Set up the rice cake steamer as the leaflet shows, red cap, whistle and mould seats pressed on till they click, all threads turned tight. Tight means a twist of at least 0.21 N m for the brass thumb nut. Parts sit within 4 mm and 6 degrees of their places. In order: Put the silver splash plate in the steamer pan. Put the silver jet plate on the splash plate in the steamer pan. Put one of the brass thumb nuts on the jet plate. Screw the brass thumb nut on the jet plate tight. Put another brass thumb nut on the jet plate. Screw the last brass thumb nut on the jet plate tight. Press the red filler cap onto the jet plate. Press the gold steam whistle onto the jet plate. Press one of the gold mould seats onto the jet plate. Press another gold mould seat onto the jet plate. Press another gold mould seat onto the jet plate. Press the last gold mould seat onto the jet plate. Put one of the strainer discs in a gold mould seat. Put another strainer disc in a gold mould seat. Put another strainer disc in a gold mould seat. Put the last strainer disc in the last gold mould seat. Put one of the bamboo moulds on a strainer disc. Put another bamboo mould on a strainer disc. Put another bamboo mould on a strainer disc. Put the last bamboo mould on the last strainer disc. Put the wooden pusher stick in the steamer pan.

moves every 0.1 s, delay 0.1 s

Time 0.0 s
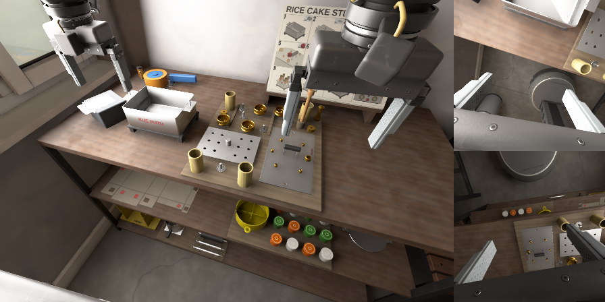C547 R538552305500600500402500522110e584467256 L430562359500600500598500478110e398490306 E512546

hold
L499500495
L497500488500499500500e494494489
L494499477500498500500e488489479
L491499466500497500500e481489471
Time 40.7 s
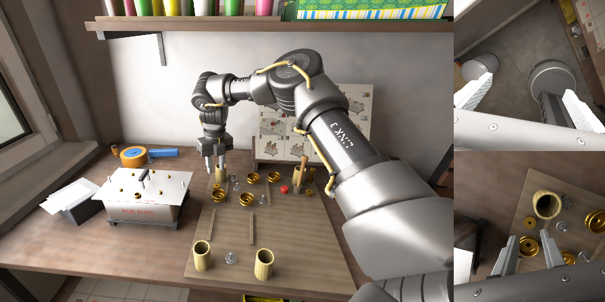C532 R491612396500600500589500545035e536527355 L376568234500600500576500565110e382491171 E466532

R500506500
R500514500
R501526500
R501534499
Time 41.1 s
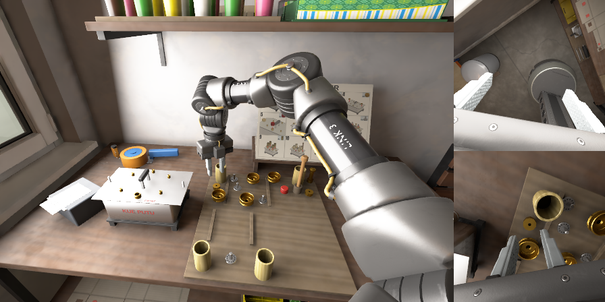C532 R491615396500600500589500545035e536528356 L376568234500600500576500565110e382491171 E466532

R501534500e502526508
R500529500501501500500
R500522500
R500517499
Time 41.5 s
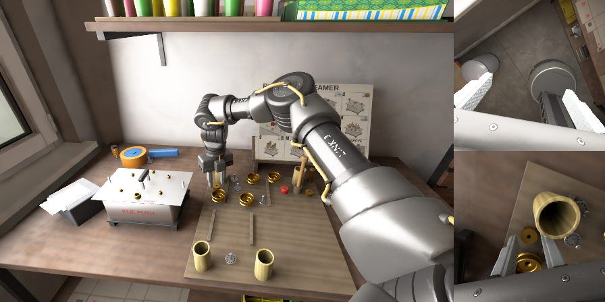C532 R491630396500600500590500544035e537539359 L376568234500600500576500565110e382491171 E466532

R500509499
hold
hold
R500499500500500500465
hold
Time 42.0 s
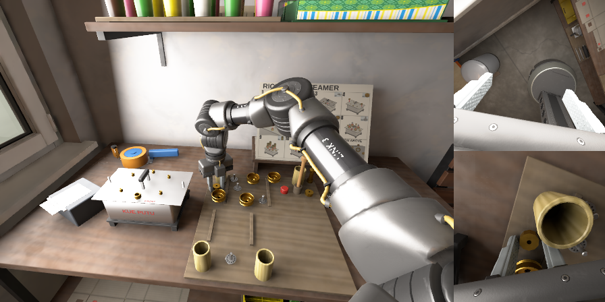C532 R491632396500600501590500544035e537540359 L376568234500600500576500565110e382491171 E466532

hold
hold
hold
hold
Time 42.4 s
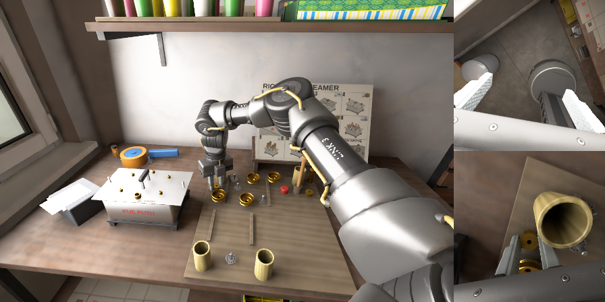C532 R491632396500600500590500544026e537540359 L376568234500600500576500565110e382491171 E466532

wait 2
R500492500
R500482500
R500466500
R499455499500499500500
R494450496500497500500
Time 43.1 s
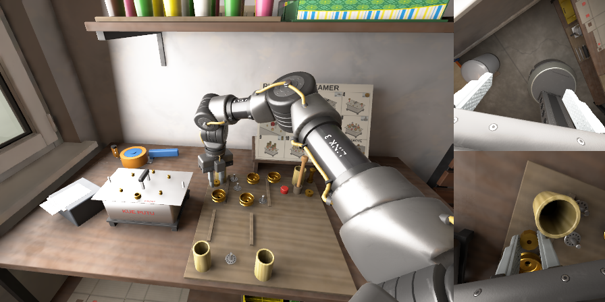C532 R491623396500600501590500544026e538533357 L376568234500600500576500565110e382491171 E466532

R488454491499494499500
R476460484499489499500
R466466478500485500500
R460472473500482500500
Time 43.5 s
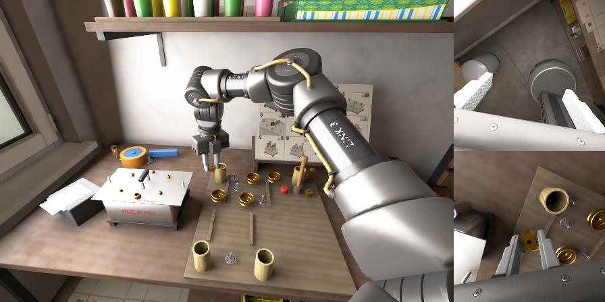C532 R484605391500600500584500554026e531523353 L376568234500600500576500565110e382491171 E466532

R459477471500481500500
R457480471500480500500
R457480472500480500500
R458480472500481500500
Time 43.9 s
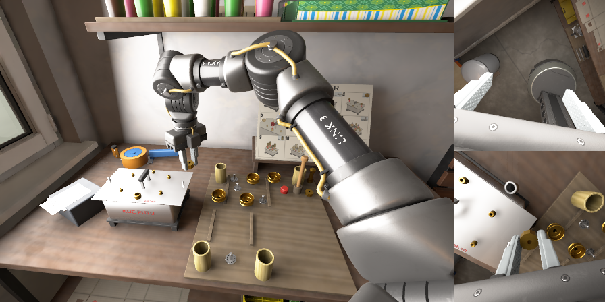C532 R467595380500600501567499575026e518517346 L376568234500600500576500565110e382491171 E466532

R461482473499482500500
R470486480500486500500
R481491487500491500500
R491496494
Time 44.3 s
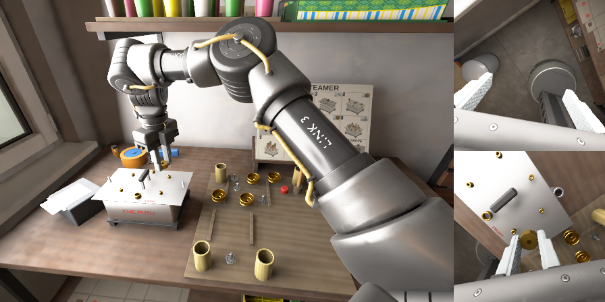C532 R453588370501600501548499588026e507514338 L376568234500600500576500565110e382491171 E466532

hold
hold
hold
hold
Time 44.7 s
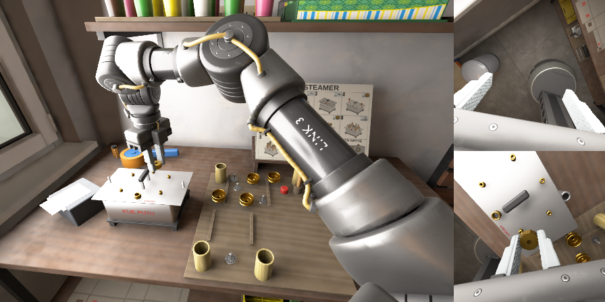C532 R452588369500600500546500589026e505514337 L376568234500600500576500565110e382491171 E466532

B504500505
B517500519
R499500501 B533501540
R496503503 L497502503 B544503560
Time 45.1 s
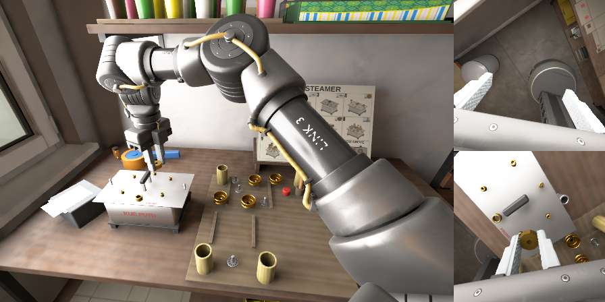C532 R451587370499600501546500589026e504514338 L375568234500600500576500565110e380491172 E466532

R494503501499499499500 L495503501 B546504566
B538503555
B523502536
R506496498 L506496497
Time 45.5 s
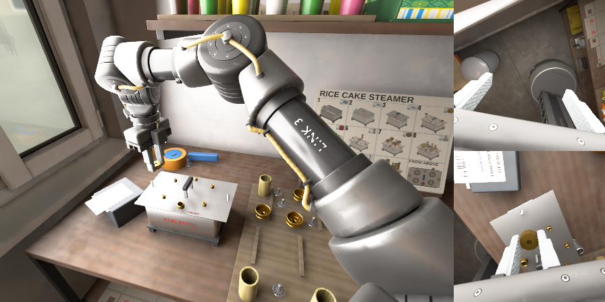C532 R452589369501600499546500589026e509514335 L376569233501600499576500565110e384491170 E466532

hold
R504498499 L503498500
hold
R499502502
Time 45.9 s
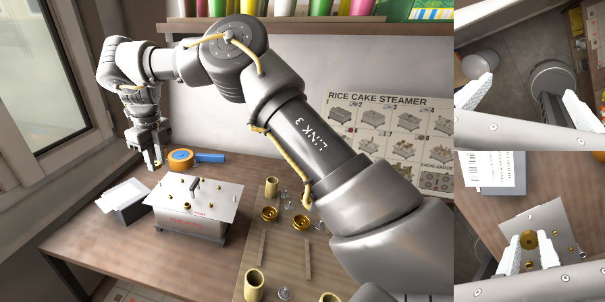C532 R451588369500600500546500589026e505514337 L376568234500600500576500565110e382491171 E466532

hold
hold
hold
hold
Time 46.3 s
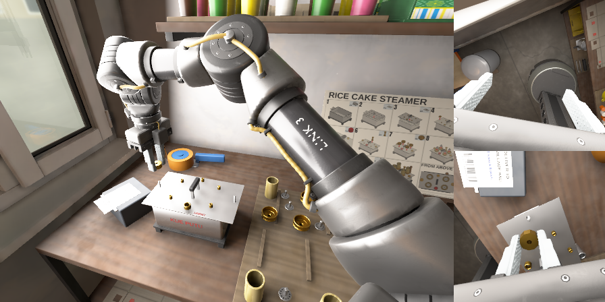C532 R452588369500600500546500589026e505514337 L376568234500600500576500565110e382491171 E466532

hold
R499509500 B500500500
R500518499e504504505
R500523499e505506506
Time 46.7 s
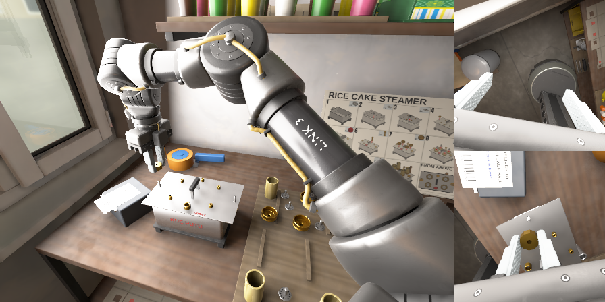C532 R452590369500600500546500589026e506514338 L376568234500600500576500565110e382491171 E466532

R500521500
R500514500
hold
R500500500
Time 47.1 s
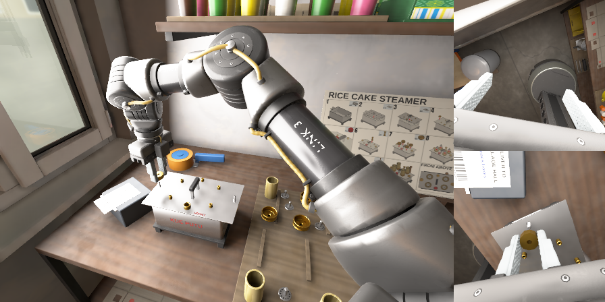C532 R452598369500600500546500589026e507517340 L376568234500600500576500565110e382491171 E466532

hold
hold
R497503503
R494507505500500501500
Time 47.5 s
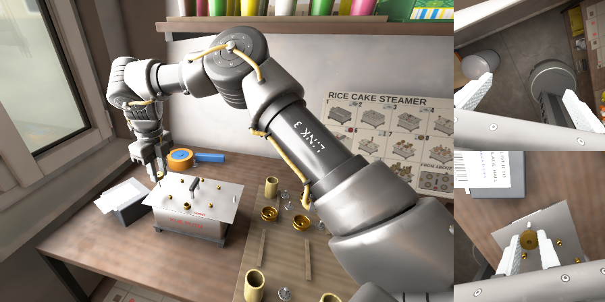C532 R451598369500600500546500589026e507517340 L376568234500600500576500565110e382491171 E466532

R495509504
R498508502
R500508500
R500507499
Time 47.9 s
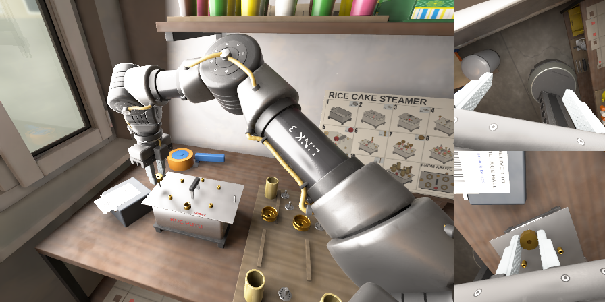C532 R450602371500600500546500589026e505520341 L376568234500600500576500565110e382491171 E466532

hold
R500501500
R500500500
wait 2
R500504500
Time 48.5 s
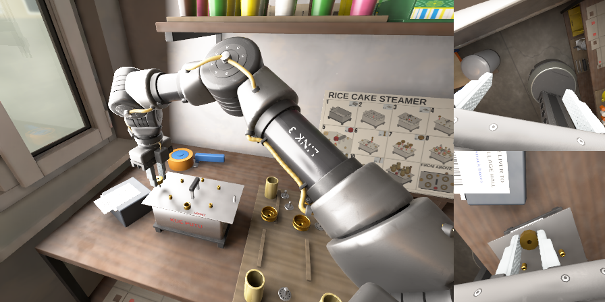C532 R450603370500600500546500589026e505521341 L376568234500600500576500565110e382491171 E466532

R500508500500504500500
R500507500500522500500
R500503500500542500500
R499500500500553500500e499507502
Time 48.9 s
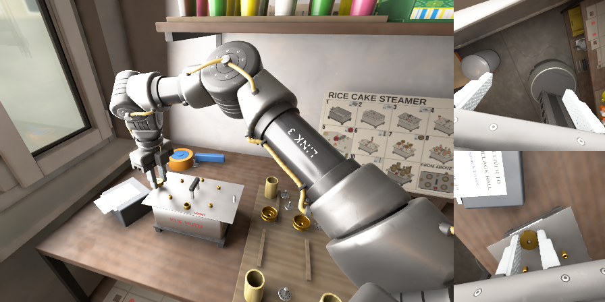C532 R450605370500600500562500578026e505524342 L376568234500600500576500565110e382491171 E466532

R499500500500556500500e499502500
R499500500500555500500e500501500
R499500500500555500500e500500500
R499500500499556500500e499500499
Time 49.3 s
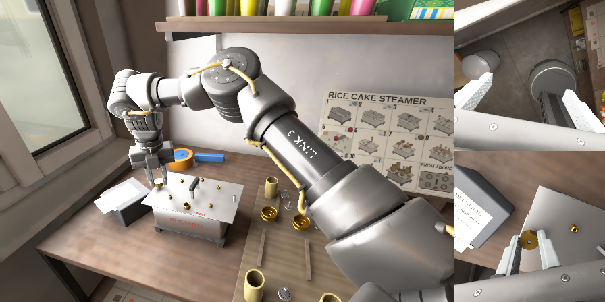C532 R450605370500600500599500512026e505525343 L376568234500600500576500565110e382491171 E466532

R499500500500555501500e500501501
R499500500500555501500e500501501
R499500500500556500500e499500499
R499500500500555501500e499499500
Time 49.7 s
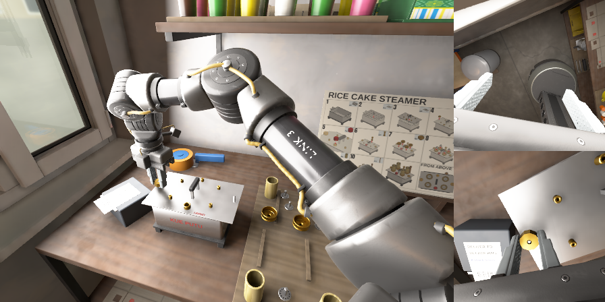C532 R450605370500600500584500446026e505525343 L376568234500600500576500565110e382491171 E466532

R499500500500555501500e501500501
R500500500500556501500e501499501
R500500500500555501500e500500501
R500500500500556501500e500500501
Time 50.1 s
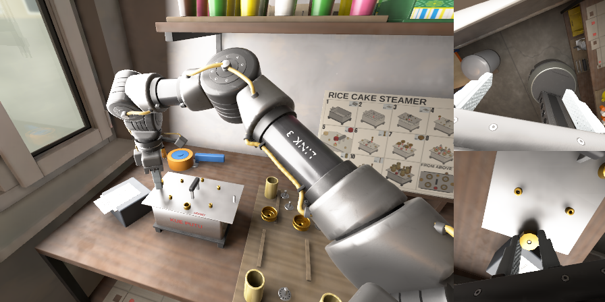C532 R450605370500600500512500401026e504525342 L376568234500600500576500565110e382491171 E466532

R500500500500556501500e500500501
R500500500500556501500e500500501
R500500500500556501500e500502502
R500500500500556501500e500502502
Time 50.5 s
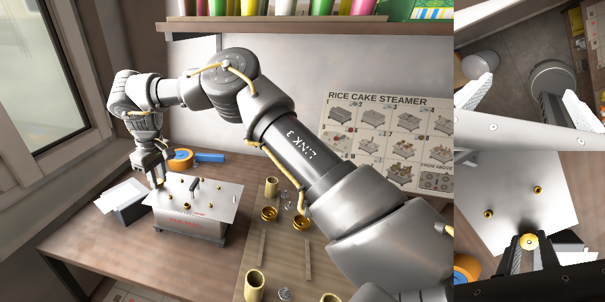C532 R450605371500600500446500416026e504525342 L376568234500600500576500565110e382491171 E466532

R500500500500551501500
R500500500500533501500
R500500500500514501500
hold
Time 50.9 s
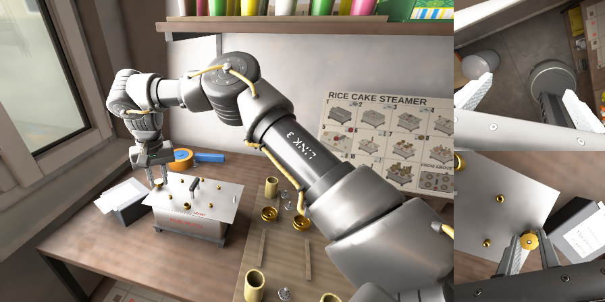C532 R450605371500600500405500469026e505527343 L376568234500600500576500565110e382491171 E466532

hold
R499500500500500500512
hold
hold
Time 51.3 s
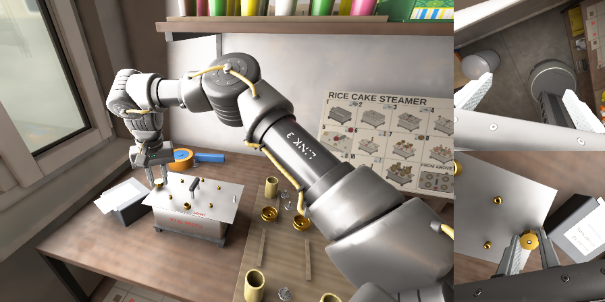C532 R450605371500600500405500470026e504527343 L376568234500600500576500565110e382491171 E466532

hold
R501500500500496501500
R501500500500478500500
R501500500500457500500e500488495
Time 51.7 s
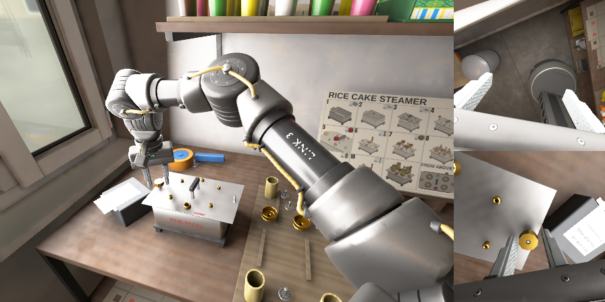C532 R450605371500600500406500465038e505526343 L376568234500600500576500565110e382491171 E466532

R500500499500445500500
R500499499500444500500
R500500500500444500500
R500500501500444500500e499497498
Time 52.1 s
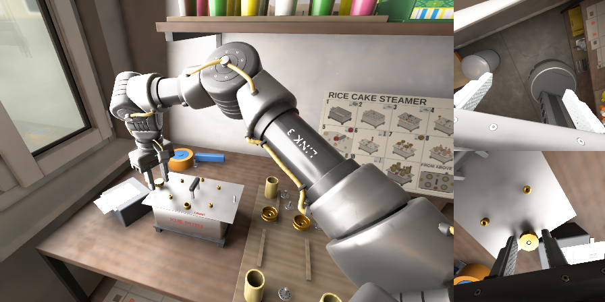C532 R450605371500600500447500415038e505522342 L376568234500600500576500565110e382491171 E466532

R501500500500443500500e500500500
R500500500500443500500e500500500
R500500500501443500500e500500500
R500499500501443500500e500501501
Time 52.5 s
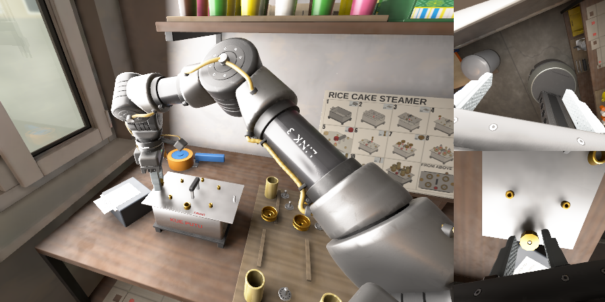C532 R450606371500600500534500406038e505521341 L376568234500600500576500565110e382491171 E466532

R500500499500443500500e500502501
R500500500500443500500
R500500500500444500500e500499499
R500499500501443500500e500500500
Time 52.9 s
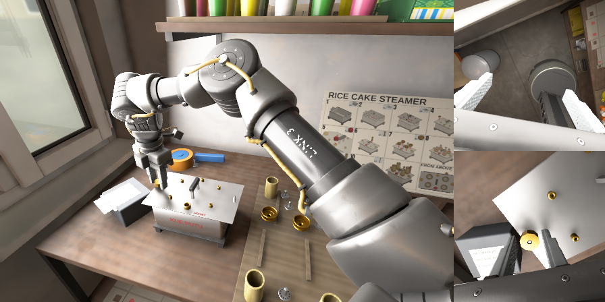C532 R450606371500600500591500460038e504521341 L376568234500600500576500565110e382491171 E466532

R500500500501443500500e501501501
R501500500500442500500e500501501
R501500500500443500500e500501501
R500500500500443500500e500500500
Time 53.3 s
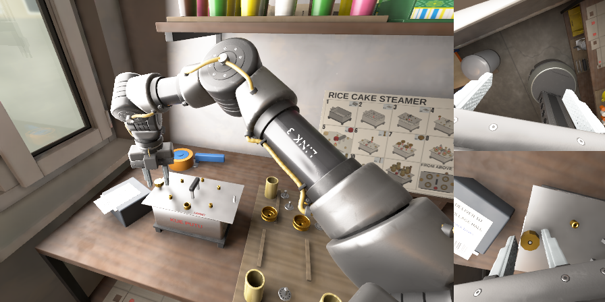C532 R450605371500600500592500538038e505522341 L376568234500600500576500565110e382491171 E466532

R500500500500443500500e500500500
R500499500500443500500e500500500
R500500500500443500500e501501500
R500500500501443500500
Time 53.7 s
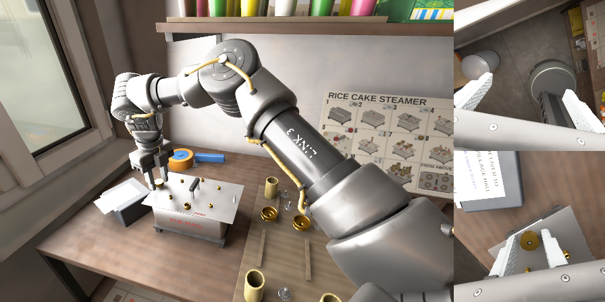C532 R450606371500600500545500589038e505522341 L376568234500600500576500565110e382491171 E466532

R500500500501443500500e500499500
R500499500500443500500e500502501
R501500500500444500500e501503502
R500500500500443500500
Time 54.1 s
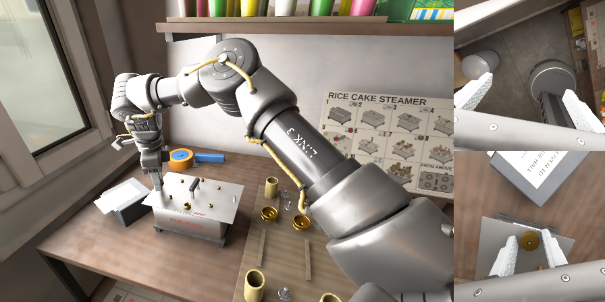C532 R450605371500600500458500591038e505522341 L376568234500600500576500565110e382491171 E466532

R500500500500443500500
R500499500500446500500
R501500500500465500500
hold
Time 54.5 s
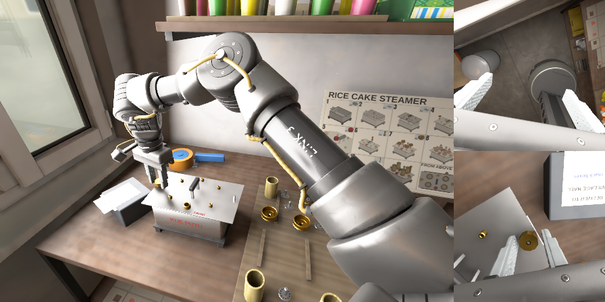C532 R450605371500600500410500543038e504519339 L376568234500600500576500565110e382491171 E466532

hold
R500500500500500500462
hold
hold
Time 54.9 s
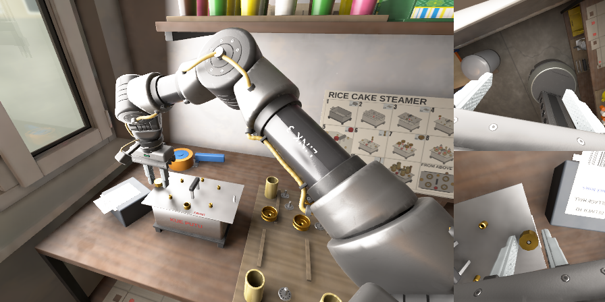C532 R450605371500600500405500531038e504518339 L376568234500600500576500565110e382491171 E466532

hold
hold
hold
hold
hold
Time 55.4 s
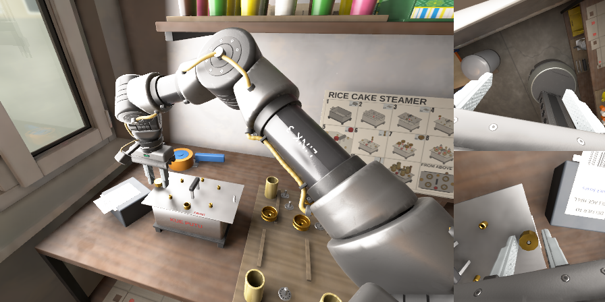C532 R450605371500600500405500531033e504518339 L376568234500600500576500565110e382491171 E466532

hold
hold
R500500500500504500500
R499500500500523500500
R499500500500544500500
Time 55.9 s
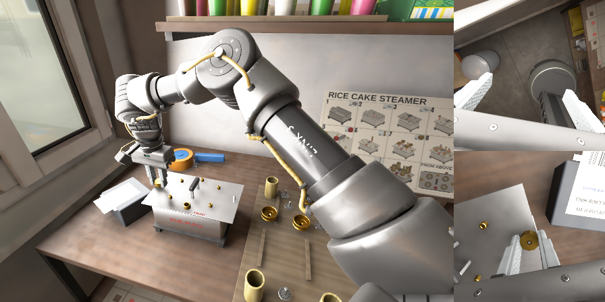C532 R450605371500600500407500536026e504518339 L376568234500600500576500565110e382491171 E466532

R499500500500555500500
R499500500500558500500
R499500500500559500500
R499500500500559501500
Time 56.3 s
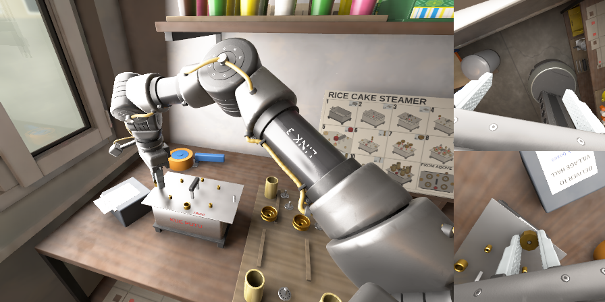C532 R450605371500600500458500591026e504523342 L376568234500600500576500565110e382491171 E466532

R499500500500558501500e501506504
R499500500500558500500e500501500
R499500500500559500500e500500500
R499500500500558501500e501500501
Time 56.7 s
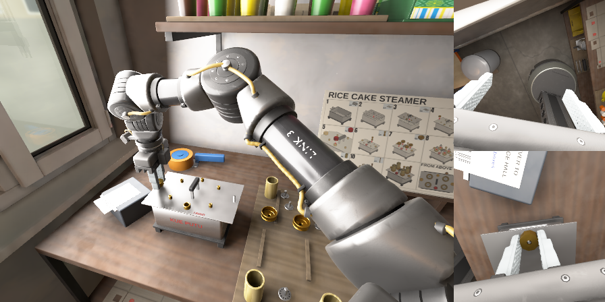C532 R450605371500600500538500593026e504525343 L376568234500600500576500565110e382491171 E466532

R499500500500558501500e501499500
R499500500500557500500e500500499
R499500500500558500500e500501500
R499500500500558501500e501500501
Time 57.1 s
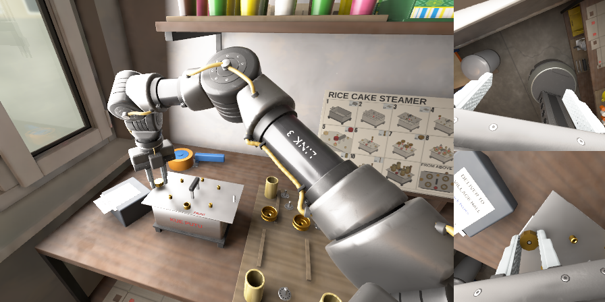C532 R450605371500600500593500536026e504525342 L376568234500600500576500565110e382491171 E466532

R499500501500558501500e501498500
R499500501500559501500
R500500501500557501500e501501502
R500500500500558501500e501499501
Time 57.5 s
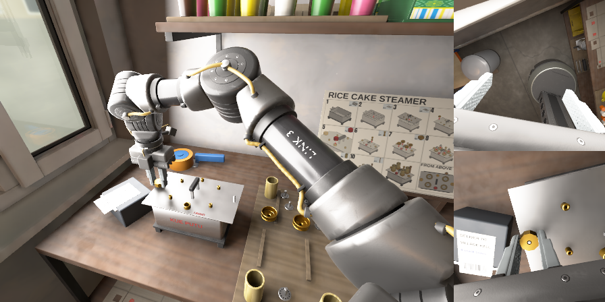C532 R450606371500600500594500465026e504525343 L376568234500600500576500565110e382491171 E466532

R500500500500558500500e500498499
R500500500500558501500e501499501
R500500500500558501500e501500501
R500500500500559500500e500500500
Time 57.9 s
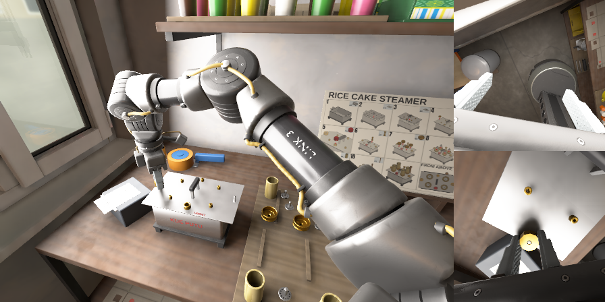C532 R450606371500600500529500404026e505525343 L376568234500600500576500565110e382491171 E466532

R500500500500558500500e500500500
R500500500500557500500e500500500
R500500500500558500500e500501500
R500500500500559501500
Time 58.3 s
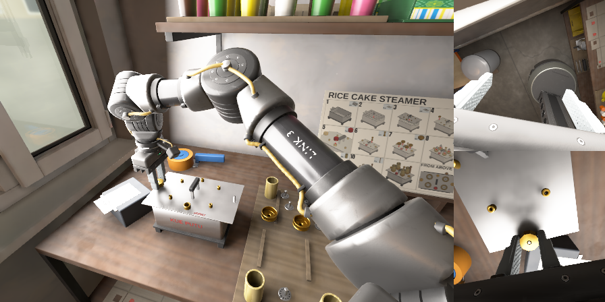C532 R450606371500600500459500409026e504525342 L376568234500600500576500565110e382491171 E466532

R500500500500558501500e501504503
R500500500500555500500
R500500500500535500500
R500500500500514501500
